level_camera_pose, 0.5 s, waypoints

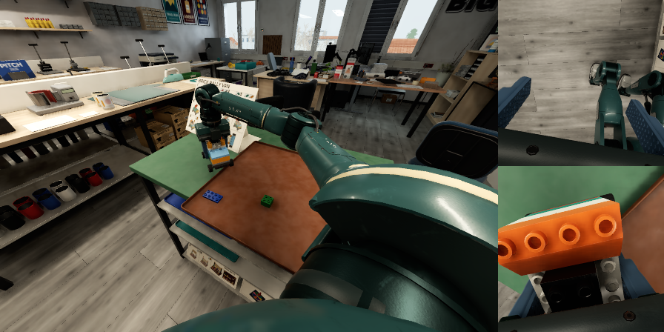R -126 348 542, 0 100 1, 90 -1 43, 63. L -407 276 -142, 0 100 1, 71 0 70, 110. Base. Head -44 37. Camera 1298, 0 61 80, 100 0 0
R469587386500600501590499543063 L398569214500600501571500570110 B500500500 E500500

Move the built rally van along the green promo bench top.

R469587385500600501590499543053 B520505490
